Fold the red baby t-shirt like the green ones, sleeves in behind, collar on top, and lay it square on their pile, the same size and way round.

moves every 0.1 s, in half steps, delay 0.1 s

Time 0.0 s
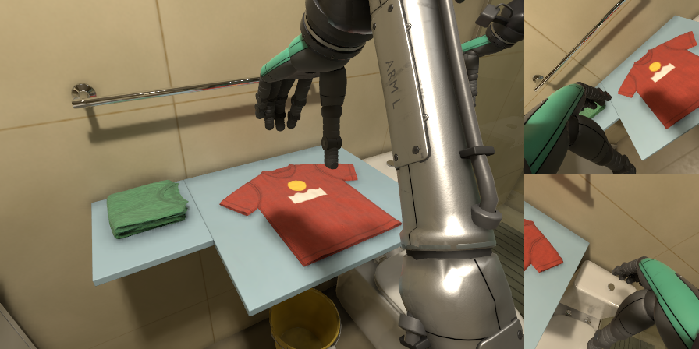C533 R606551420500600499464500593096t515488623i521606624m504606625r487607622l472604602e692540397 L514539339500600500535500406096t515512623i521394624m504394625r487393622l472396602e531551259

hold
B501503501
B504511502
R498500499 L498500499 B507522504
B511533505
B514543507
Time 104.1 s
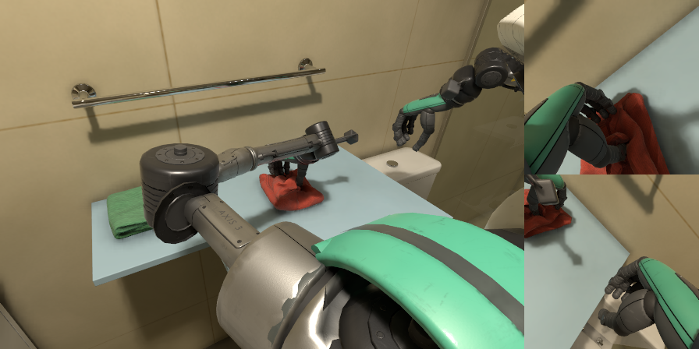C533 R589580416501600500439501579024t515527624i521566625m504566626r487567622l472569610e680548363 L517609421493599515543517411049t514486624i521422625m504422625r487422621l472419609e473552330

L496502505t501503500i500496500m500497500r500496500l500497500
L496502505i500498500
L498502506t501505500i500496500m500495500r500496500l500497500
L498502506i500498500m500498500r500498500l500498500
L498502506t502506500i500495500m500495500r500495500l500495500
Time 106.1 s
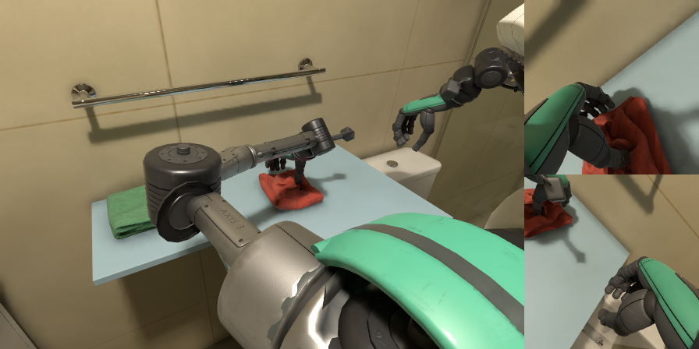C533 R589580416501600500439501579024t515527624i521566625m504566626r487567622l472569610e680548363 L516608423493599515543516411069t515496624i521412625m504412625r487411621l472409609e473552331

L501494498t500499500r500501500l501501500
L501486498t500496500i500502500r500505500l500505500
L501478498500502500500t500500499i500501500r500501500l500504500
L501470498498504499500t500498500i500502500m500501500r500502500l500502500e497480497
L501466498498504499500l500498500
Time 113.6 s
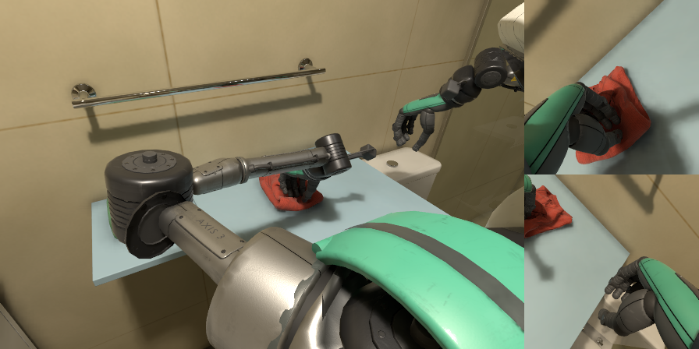C533 R589580416501600500439501579024t515527624i521566625m504566626r487567622l472569610e680548363 L523610402496599510534511407007t515464624i521443625m504443625r488442621l472440609e466551323

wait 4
Lt500500501
hold
Li500499500
hold
Lm499499501
Lt499500500
Lt499501500l500499500
Lt499501499m500499500
L498502501t500503499i500498500m500496500r500498500l500498500
L497502503502500501500t500504499l500498500
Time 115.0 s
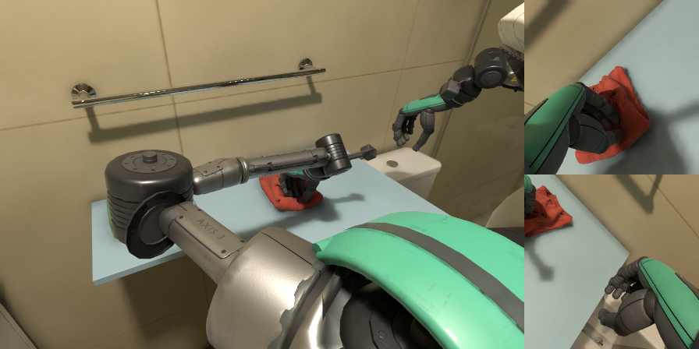C533 R589580416501600500439501579024t515527624i521566625m504566626r487567622l472569610e680548363 L523610402496599510534511407008t515464624i521442625m504442625r488441621l472439609e466551323

L497500503t500506500i500495500m500494501r500496500l500496500
L499500504t500506500i500495500m501494501l500497500
L498500506t500508500i500493500m501492500r500495500l500496500
L498500506i500494500m501493500
L498500506t500509501i500493500m500492501r500495500l500496500
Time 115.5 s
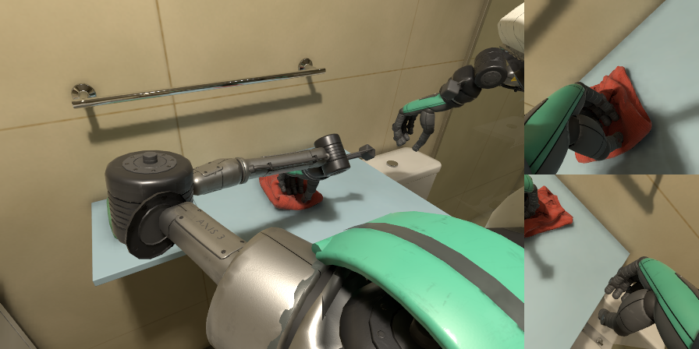C533 R589580416501600500439501579024t515527624i521566625m504566626r487567622l472569610e680548363 L523610403496599511534511407021t515471623i521435625m504435624r488436621l472434609e466551323

L498500506t500508501i500494500m500493501
L498500506t500510501i500494500m500492501r500495500l500495500
L498500506i500499501m500493501r500497500
L499500504t501509501i500499501m500492501r500496500l500495500
L499500504r500497500
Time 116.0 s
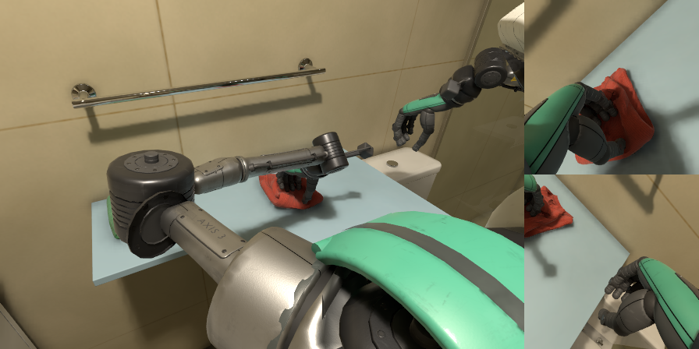C533 R589580416501600500439501579024t515527624i521566625m504566626r487567622l472569610e680548363 L522610404496599511534511407039t515480624i521429626m504425625r488429621l472427609e466551323

L498500506t501508500i500497500m499493500r500495500l500496500
L496500505
L497500503t500508500i500495500m499494500r500495500l500496500
L497500503m500497500r500497500
L498500506t500507500i500495500m500496500r500496500l500495500
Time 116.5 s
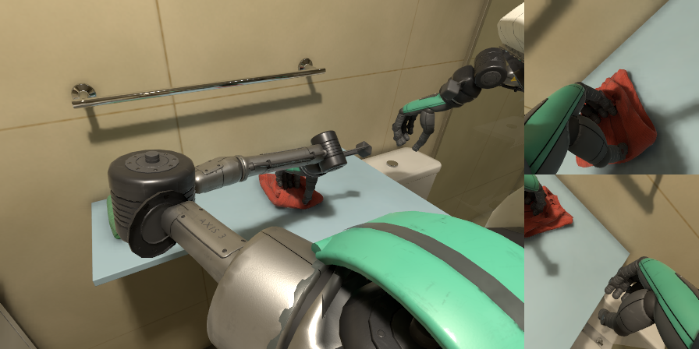C533 R589580416501600500439501579024t515527624i521566625m504566626r487567622l472569610e680548363 L522609406496599511534511407049t515486624i521425626m504419625r488424621l472422609e466551324

L498500506
L498500506t500507499i500493499m500495500r500495500l500495500
L498500506i500493499
L498500506t500507499i500491499m501495500r500495500l500496500
L499500504t500505500i500493500
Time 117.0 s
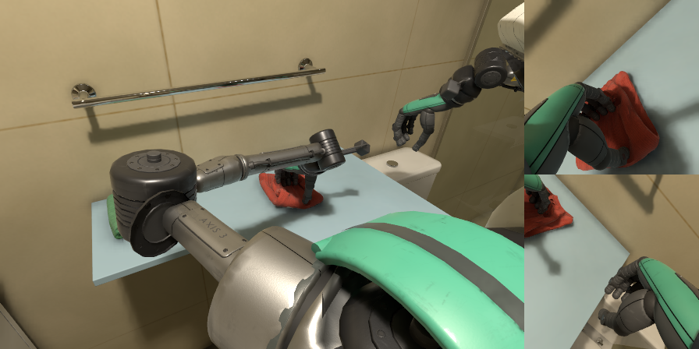C533 R589580416501600500439501579024t515527624i521566625m504566626r487567622l472569610e680548363 L521609407496599511534511407063t515493623i521416625m504414625r488417621l472415609e467551324

L499500504t501507500i500492500m501495500r500496500l501498500
L498500506t501506501i500494500r500497500l501498500
L498500506t501507500i500493500m500494500r500495500l501498500
L498500506
L498500506t500507500i500494500m500493500r500493500l500498500
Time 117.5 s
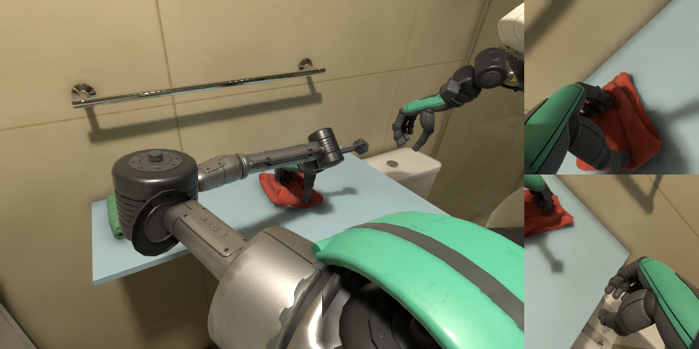C533 R589580416501600500439501579024t515527624i521566625m504566626r487567622l472569610e680548363 L521609408496599511534511407074t515497624i521408625m504409625r488413621l473412609e467552325

L496500505i500498500r500495500l500497499
L497500503t501507500i500497500m499493500r500495500l499494498e501492502
L497500503
L498498506t501507499i500497500m499493500r500496500l499493497
L498498508t500505499i500499500
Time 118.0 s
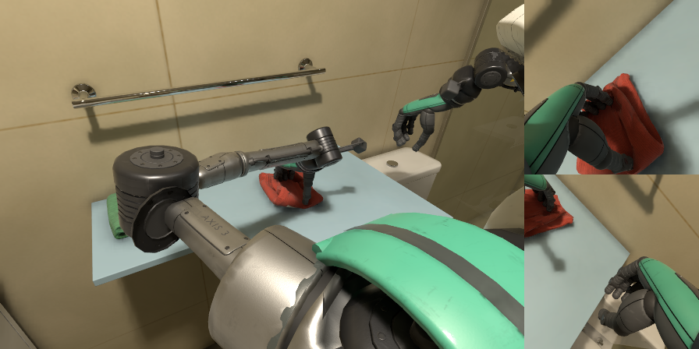C533 R589580416501600500439501579024t515527624i521566625m504566626r487567622l472569610e680549364 L520609410496599511534511407087t516504624i521404625m504402625r488406621l472408608e467550325

L498500506t500506499i500497500m500495500r500496500l500494498
L499500504i500497500
L499500504t500505499i500495500m501496500r500496500l499494497
L498500506t500503500i500495500
L498500506t500504499i500494499m500496500r500496500l500496498
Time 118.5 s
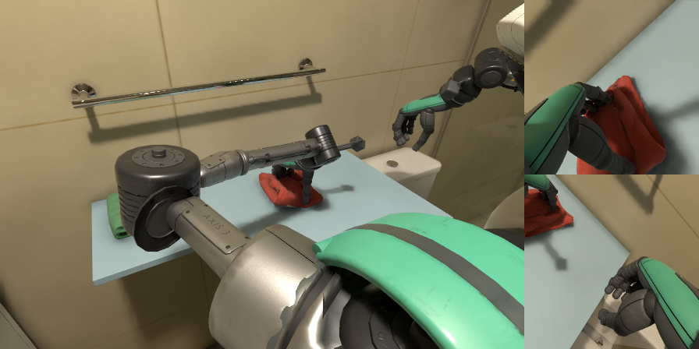C533 R589580416501600500439501579024t515527624i521566625m504566626r487567622l472569610e680548363 L520609411496599511534511407096t515511623i521399625m504396625r488401622l472401605e468551325

L498498506t500502499m500498500r500497500l500499500
Lt500501500i500497499r500496500l500498499
L497498503t500498501i500499500m500502501
L497500503t500498501r500497500l500498499
L499500504m500501500
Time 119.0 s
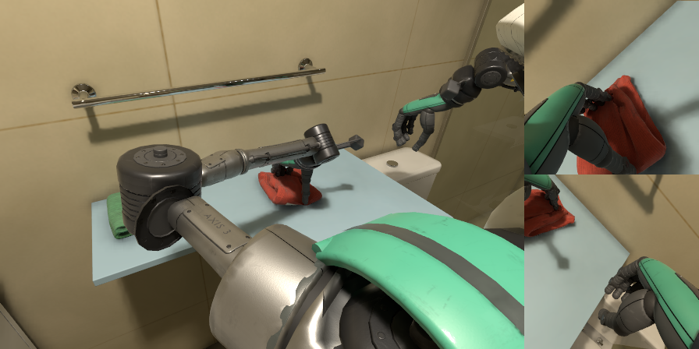C533 R589580416501600500439501579024t515527624i521566625m504566626r487567622l472569610e680548363 L519609412496599511534511407096t515511623i521396625m504395626r488396622l472400604e468551326

L499500502t499500500i500499500m500499500r500498500l500496498
L499498502t500501500l500498499
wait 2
Lr500499500
L499500502
hold
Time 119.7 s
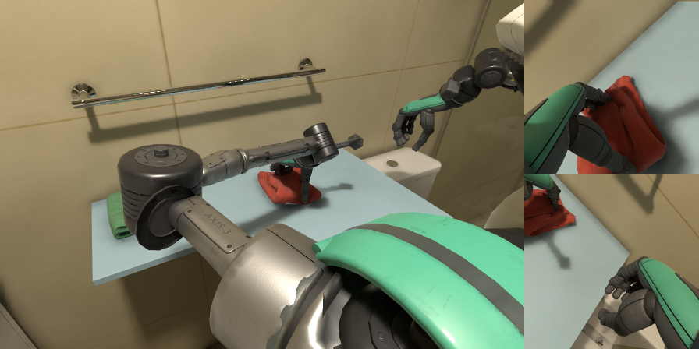C533 R589580416501600500439501579024t515527624i521566625m504566626r487567622l472569610e680548364 L519609413496599511534512407096t515512623i521396625m504394626r487394622l472396603e468551326

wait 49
L500496500
L501490498
L499480498
L499472498500502500500i500498499l500499500
L501468498
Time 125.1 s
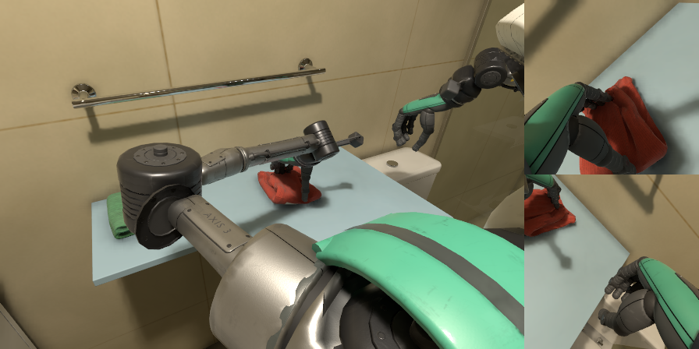C533 R589580416501600500439501579024t515527624i521566625m504566626r487567622l472569610e680548364 L519606413496599511534511407096t515512623i521396625m504394626r487393622l472396603e468549325

L503466497
L501466496
L501468498
L501476496498500499500
L502480494t500499500i500497499m500501500r500502500l500499500e501484498
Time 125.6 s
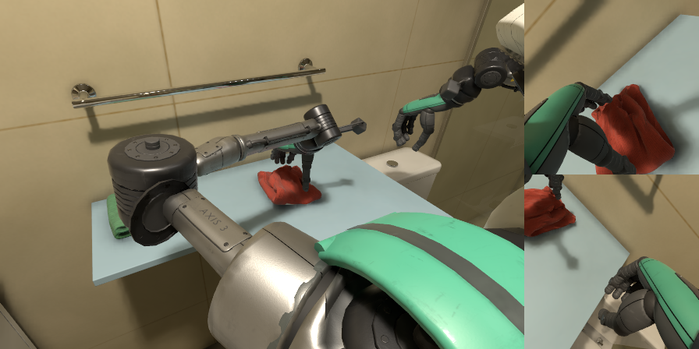C533 R589580416501600500439501579024t515527624i521566625m504566626r487567622l472569610e680548364 L520597412496599511533511406096t515512623i521398625m504394626r487393622l472397603e467546325

L500482492
L499484487500502500500t500497501i501500500m500502500r500502500l500501501
L497488482498504499500t500495502i500499500m500501500r500503500
L496486478498504499500t500494501i500501500m500502500l500501500
L496484476498504499500i500502500m500504500r500505500l500503502
